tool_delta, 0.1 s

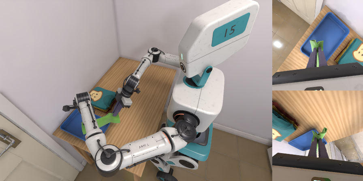R -147 737 477, -47 85 -24, 41 -3 -91, 8. L -304 737 409, -20 98 6, -38 -14 92, 8. Base. Camera 1662, -1 74 68, 100 1 0

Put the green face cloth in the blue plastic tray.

R483503513499492516497 L521518507497504514497 B500500500
